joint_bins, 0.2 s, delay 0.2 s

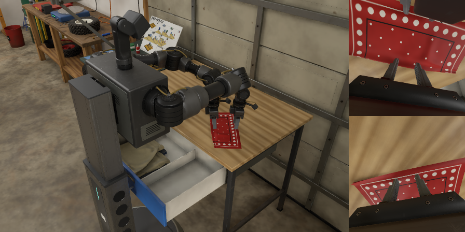R joints 90 2 -127 55 -58 24 11, 627 -122 197, -4 3 -100, -67 -75 0, 43. L joints 82 -7 -104 67 -70 -5 123, 539 -44 197, 7 -7 -100, -66 -75 0, 43. Torso joints 775. Base. Camera -502 -1026 1226, 51 65 -56, 78 -63 -3

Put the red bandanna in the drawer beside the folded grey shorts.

125 127 127 126 130 127 127 99 125 130 128 129 131 126 127 101 128 128 128 128
